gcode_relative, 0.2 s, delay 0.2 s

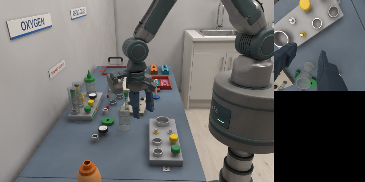R 547 41 133, -1 0 -100, 92 39 -1, 53. Base. Camera 722 763 549, -22 -89 -40, -97 24 -2

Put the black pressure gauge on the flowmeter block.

G91 G1 X25.7 Y-14.9 Z-0.3 A-0.2 B0.1 C16.9 S53.3
